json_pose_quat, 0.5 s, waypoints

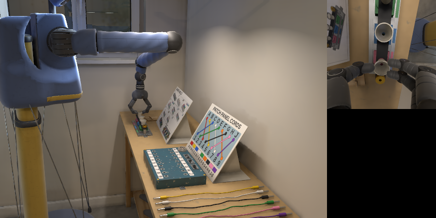R 594 7 942, -2 0 -100, -97 24 2, 29, tips 0 -28 158, 15 23 160, -15 24 160. Base. Camera -225 -1920 1566, 45 85 -27, 89 -46 2
{"arm": {"position": [0.594, 0.007, 0.942], "rotation": [0.006, 0.616, -0.788, -0.008], "gripper": 0.029, "thumb": [0.000, -0.028, 0.158], "index": [0.015, 0.023, 0.160], "middle": [-0.015, 0.024, 0.160]}, "base": [0.000, 0.000, 0.000]}

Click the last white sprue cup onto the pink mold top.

{"arm": {"position": [0.594, 0.006, 0.935], "rotation": [0.006, 0.615, -0.788, -0.007], "gripper": 0.014, "thumb": [0.000, -0.018, 0.154], "index": [0.015, 0.016, 0.156], "middle": [-0.015, 0.016, 0.156]}}
